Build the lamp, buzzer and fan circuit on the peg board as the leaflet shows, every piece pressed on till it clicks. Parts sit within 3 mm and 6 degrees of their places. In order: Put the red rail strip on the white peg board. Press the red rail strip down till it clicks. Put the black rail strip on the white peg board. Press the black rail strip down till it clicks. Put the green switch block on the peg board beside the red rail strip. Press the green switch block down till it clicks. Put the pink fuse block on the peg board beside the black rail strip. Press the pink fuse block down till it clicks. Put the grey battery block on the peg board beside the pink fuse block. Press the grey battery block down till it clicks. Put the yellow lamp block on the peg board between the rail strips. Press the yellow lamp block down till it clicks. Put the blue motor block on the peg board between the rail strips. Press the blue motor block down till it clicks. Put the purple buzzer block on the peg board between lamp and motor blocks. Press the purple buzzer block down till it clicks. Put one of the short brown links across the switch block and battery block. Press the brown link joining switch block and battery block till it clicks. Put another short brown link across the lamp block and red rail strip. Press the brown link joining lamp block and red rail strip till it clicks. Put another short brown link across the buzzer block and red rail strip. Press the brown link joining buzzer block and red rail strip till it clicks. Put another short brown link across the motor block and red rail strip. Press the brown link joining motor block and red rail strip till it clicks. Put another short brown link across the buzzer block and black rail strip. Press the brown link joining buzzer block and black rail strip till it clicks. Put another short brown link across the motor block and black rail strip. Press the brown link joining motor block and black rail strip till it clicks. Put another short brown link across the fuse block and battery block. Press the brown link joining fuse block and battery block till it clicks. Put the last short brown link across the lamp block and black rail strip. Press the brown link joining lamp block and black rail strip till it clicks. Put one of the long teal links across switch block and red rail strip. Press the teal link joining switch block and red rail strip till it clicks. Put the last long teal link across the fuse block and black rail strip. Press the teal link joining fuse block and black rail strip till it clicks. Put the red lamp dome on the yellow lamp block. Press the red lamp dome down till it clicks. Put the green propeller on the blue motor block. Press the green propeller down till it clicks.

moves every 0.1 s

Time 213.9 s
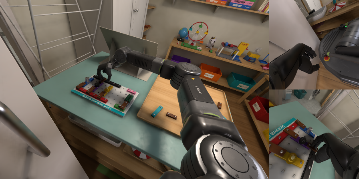C541 R466612387497600501408497540026t515525624i523565624m506566624r490540566l478539560e557560340 L464703168508598515521513403031t515477624i521430626m504430625r488429622l472427609e486591111 E455534

R502499499m500507503
R503489498t500499500i501509502m500507502
R505480497i501508501e506488499
R517476490500495499500i500500499m500499499
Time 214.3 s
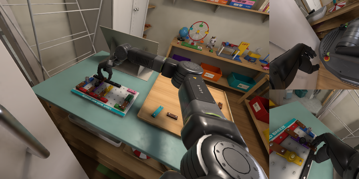C541 R468607385500600500408499539034t515525624i524574627m506574627r490540566l478539560e559558339 L465702167508599515521513403031t515477624i521430626m504430625r488429622l472427609e487590110 E455534

R535482480500487500500i499496498m500496498
R549491474500479500500i499495498
R554497471500472500500i500497499
R556499469500469499500i500499500m500499500
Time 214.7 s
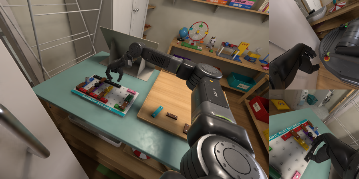C541 R483603378499600501402499519031t515524624i523570625m506570625r490540566l478539560e575557334 L464703167508599515521513403031t515477624i521430626m504430625r488429622l472427609e486591110 E455534

R559500468499469499500
R560500467499470500500
R562500466499470500500
R562500466499470499500
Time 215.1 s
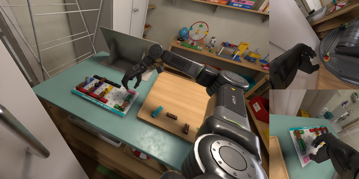C541 R507603364499600501403499477030t515524624i524570625m506570625r490540566l478539560e592556324 L464703167508599515521513403031t515477624i521430626m504430625r488429622l472427609e486591110 E455534

R561500467499471499500
R561500466499471499500e530496473
R561500466499471499500e527498471
R559500468499469499500
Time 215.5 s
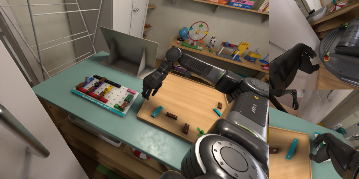C541 R536603349499600501423500436030t515524624i524570625m506570625r490540566l478539560e604554312 L464702167508599515521513403031t515477624i521430626m504430625r488429622l472427609e486591110 E455534

R556500470499467499500
R550501473499470499500
R545502475499477499500
R536504480499485499500
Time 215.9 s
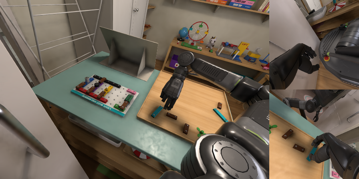C541 R558603337499600500455500411030t515524624i524570625m506570625r490540566l478539560e612553302 L464703167508599515521513403031t515477624i521430626m504430625r488429622l472427609e486591110 E455534

R525508487
R512508494
R504505498
hold
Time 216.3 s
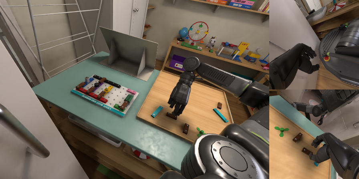C541 R565606334500600500460500408030t515524624i524570625m506570625r490540566l478539560e614552297 L464703167508599515521513403031t515477624i521430626m504430625r488429622l472427609e486591110 E455534

hold
hold
R498505500
R497512500
R497518500
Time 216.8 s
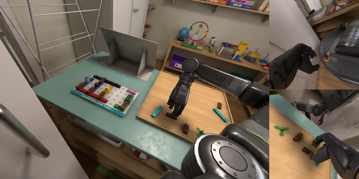C541 R565609334500600500460500408030t515524624i524570625m506570625r490540566l478539560e614552297 L464703167508599515521513403031t515477624i521430626m504430625r488429622l472427609e486591110 E455534

R498521500
R498519500
R499514500t500503500i500497500m500497500
R499508500t500505500i500495500m500495500
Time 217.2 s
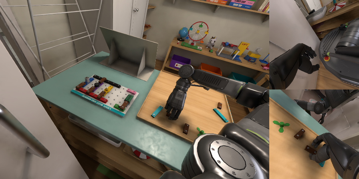C541 R564617334500600500460500408029t515525624i524569625m506569625r490540566l478539560e613552299 L464703167508599515521513403031t515477624i521430626m504430625r488429622l472427609e486591110 E455534

R499503500i500495500m500495500
Rt500505500i500495500m500495500
Rt500504500i500495500m500495500
Rt500504500i500495500m500495500
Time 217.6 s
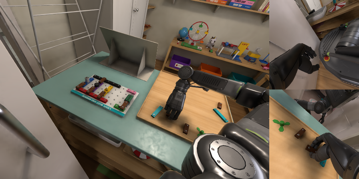C541 R564618334500600500460500408018t515530625i524563626m506563626r490540566l478539560e613552299 L464703167508599515521513403031t515477624i521430626m504430625r488429622l472427609e486591110 E455534

Rt500503499i500498499m500498499
Rt501511496i499496498m500496497r500500498l501501498
R499500500t502519493i499493497m500493496r500500497
Rt502521493i499491497m499491496l501501497
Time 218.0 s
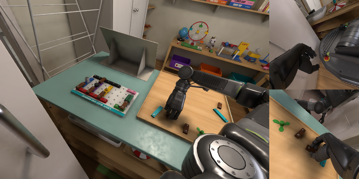C541 R564618334500600500460500408016t515531624i524562625m506562625r490540565l479539559e613552299 L464703167508599515521513403031t515477624i521430626m504430625r488429622l472427609e486591110 E455534

Rt502519494r500500497
Ri498491497r500500497l500500498
Rt502518494l500500498
Rr500500497l500500498
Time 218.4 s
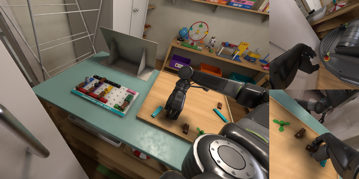C541 R564618334500600500460500408015t515532624i523562625m506562625r490540561l479540555e613552299 L464703167508599515521513403031t515477624i521430626m504430625r488429622l472427609e486591110 E455534

R499493500e503503495
R499482500r500500497l500501498
R489470505501501500500
R474463513500502500500
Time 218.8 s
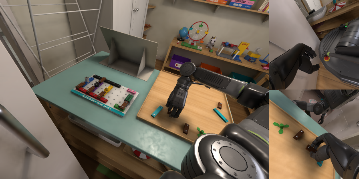C541 R563611334500600500460500409015t515532624i523562625m506562625r491540558l479541553e613552298 L464702167508599515521513403031t515477624i521430626m504430625r488429622l472427609e486591110 E455534

R459469521500509500500t501518494r499501499l500501498
R451483526500521500500
R444494528500528500500
R440498530500528500500r500501499
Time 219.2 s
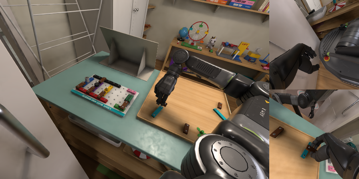C541 R545603344500600500439500421015t515532624i523562625m506562625r490541557l478542551e606553309 L464702167508599515521513403031t515477624i521430626m504430625r488429622l472427609e486591110 E455534

R437499532500525500500
R436500533500524500500
R437500533501524500500r500502499
R437500533501524501500
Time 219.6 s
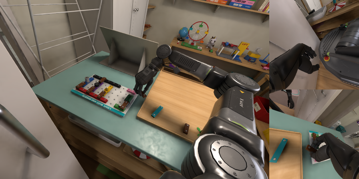C541 R523603355501600499418500443015t515532624i523562625m506562625r490542556l478542551e594556322 L464702167508599515521513403031t515477624i521430626m504430625r488429622l472427609e486591110 E455534

R436500533501524501500e464501526
R436500533501524500500
R436499534501524500500
R436501534501525500500
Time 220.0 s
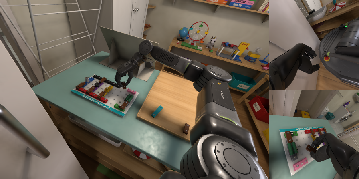C541 R494602370500600499403500478015t515532624i523562625m506562625r490543556l478542551e577557333 L464702167508599515521513403031t515477624i521430626m504430625r488429622l472427609e486591110 E455534

R437501534501524500500
R437500533501524500500
R437500533501526500500e445495512
R440500531502529500500e446492508
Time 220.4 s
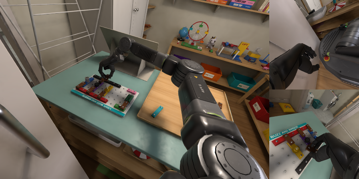C541 R468603383500600498401501512015t515532624i523562625m506562625r490543556l478542551e555557340 L464702167508599515521513403031t515477624i521430626m504430625r488429622l472427609e487591110 E455534

R446501529502526500500e447494504
R451505526502518500500e444499501
R464511520501510500500e454503498
R478515513
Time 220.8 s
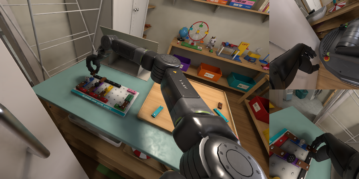C541 R450604393500600499407501537015t515532624i523562625m506562625r490543556l478542551e533555340 L465702167508599515521513403031t515477624i521430626m504430625r488429622l472427609e487590110 E455534

R492514506
hold
hold
R500499500501500500500
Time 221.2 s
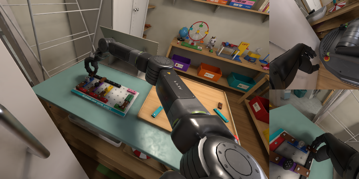C541 R446608395500600499408500540015t515532624i523562625m506562625r490543556l478542551e530557340 L465702167508599515521513403031t515477624i521430626m504430625r488429622l472427609e487590110 E455534

hold
R500500500
R501501501500500501500
R501504501500500502500
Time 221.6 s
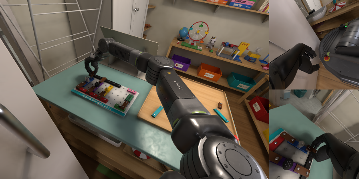C541 R446608395500600500408500540015t515532624i523562625m506562625r490543556l478542551e530557340 L465702167508599515521513403031t515477624i521430626m504430625r488429622l472427609e487590110 E455534

R500507501500500502500
R500509500
R500507500
R500505500
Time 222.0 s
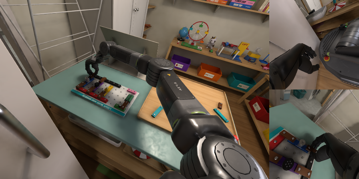C541 R447612395498600500408498540015t515532624i523562625m506562625r490543556l478542551e531559340 L465702167508599515521513403031t515477624i521430626m504430625r488429622l472427609e487590110 E455534

R500504500
R500504499
R499503499
R499504500
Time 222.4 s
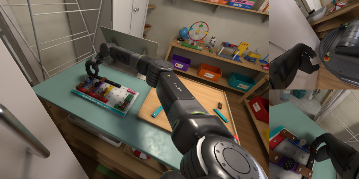C541 R447613395498600500408498540015t515532624i523562625m506562625r490543556l478542551e531560340 L465702167508599515521513403031t515477624i521430626m504430625r488429622l472427609e487590110 E455534

hold
hold
R499501500500500498500t500514496i499493498m500494498
R499500500t500505499i500498499m500498499
